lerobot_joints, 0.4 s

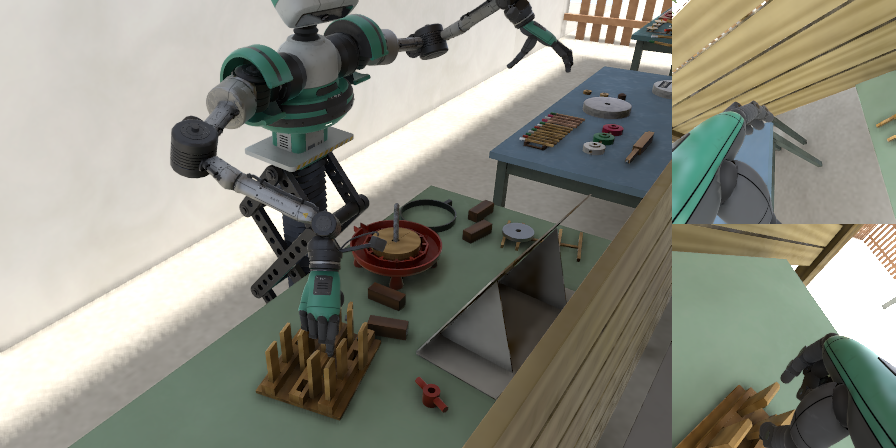R joints 75 74 -90 88 45 -65 90, 510 -528 919, 3 -1 -100, 51 -86 3, 29, tips 16 17 125, 15 77 125, 6 43 74, -10 41 66, -21 39 59. L joints 55 75 -22 101 64 -92 32, 485 457 1193, -1 0 -100, -94 -34 1, 96, tips 15 32 111, 21 -125 111, 4 -125 113, -12 -126 108, -30 -122 88. Torso joints 325. Base. Camera 1064 -1177 1695, -54 66 -52, 78 62 -3
{"right_j1.pos": 74.8, "right_j2.pos": 73.9, "right_j3.pos": -90.3, "right_j4.pos": 87.6, "right_j5.pos": 44.8, "right_j6.pos": -64.9, "right_j7.pos": 89.6, "right_grip.pos": 30, "right_thumb_x.pos": 15.5, "right_thumb_y.pos": 16.6, "right_thumb_z.pos": 124.5, "right_index_x.pos": 14.9, "right_index_y.pos": 77.1, "right_index_z.pos": 125.2, "right_middle_x.pos": 6.1, "right_middle_y.pos": 43.4, "right_middle_z.pos": 74.1, "right_ring_x.pos": -9.8, "right_ring_y.pos": 40.5, "right_ring_z.pos": 66.0, "right_little_x.pos": -20.9, "right_little_y.pos": 39.4, "right_little_z.pos": 59.5, "left_j1.pos": 55.0, "left_j2.pos": 75.0, "left_j3.pos": -22.0, "left_j4.pos": 101.0, "left_j5.pos": 63.9, "left_j6.pos": -92.0, "left_j7.pos": 32.4, "left_grip.pos": 100, "left_thumb_x.pos": 15.0, "left_thumb_y.pos": 32.0, "left_thumb_z.pos": 111.3, "left_index_x.pos": 21.0, "left_index_y.pos": -125.0, "left_index_z.pos": 111.2, "left_middle_x.pos": 3.7, "left_middle_y.pos": -125.4, "left_middle_z.pos": 112.5, "left_ring_x.pos": -12.4, "left_ring_y.pos": -125.9, "left_ring_z.pos": 108.5, "left_little_x.pos": -29.8, "left_little_y.pos": -121.7, "left_little_z.pos": 87.6, "t1.pos": 325.2, "forward.pos": 0.0, "left.pos": 0.0, "turn_left.pos": 0.0}

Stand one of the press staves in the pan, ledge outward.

{"right_j1.pos": 74.1, "right_j2.pos": 66.5, "right_j3.pos": -89.0, "right_j4.pos": 76.1, "right_j5.pos": 46.7, "right_j6.pos": -72.9, "right_j7.pos": 96.6, "right_grip.pos": 30, "right_thumb_x.pos": 15.6, "right_thumb_y.pos": 15.9, "right_thumb_z.pos": 124.7, "right_index_x.pos": 14.8, "right_index_y.pos": 77.2, "right_index_z.pos": 125.0, "right_middle_x.pos": 6.1, "right_middle_y.pos": 43.5, "right_middle_z.pos": 74.9, "right_ring_x.pos": -9.9, "right_ring_y.pos": 40.9, "right_ring_z.pos": 66.1, "right_little_x.pos": -20.6, "right_little_y.pos": 39.4, "right_little_z.pos": 59.5, "left_j1.pos": 55.0, "left_j2.pos": 75.0, "left_j3.pos": -21.9, "left_j4.pos": 101.0, "left_j5.pos": 64.0, "left_j6.pos": -92.0, "left_j7.pos": 32.4, "left_grip.pos": 100, "left_thumb_x.pos": 15.1, "left_thumb_y.pos": 31.9, "left_thumb_z.pos": 111.5, "left_index_x.pos": 20.9, "left_index_y.pos": -124.7, "left_index_z.pos": 111.7, "left_middle_x.pos": 3.8, "left_middle_y.pos": -125.2, "left_middle_z.pos": 111.8, "left_ring_x.pos": -12.5, "left_ring_y.pos": -126.5, "left_ring_z.pos": 108.6, "left_little_x.pos": -29.8, "left_little_y.pos": -121.8, "left_little_z.pos": 87.6, "t1.pos": 325.2, "forward.pos": 0.0, "left.pos": 0.1, "turn_left.pos": 0.0}
